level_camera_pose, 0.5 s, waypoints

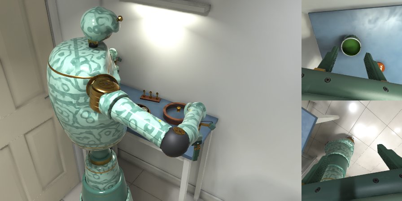R 198 827 856, 0 100 0, 28 0 -96, 110. L -265 968 1751, 1 100 1, 65 0 -76, 59. Base. Camera 1051, 1 55 83, 100 -3 0
R549707464500600500528500404110 L434742688501600501565500424059 B500500500

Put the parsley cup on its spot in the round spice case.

R550707464 L432752687500600501565501424066
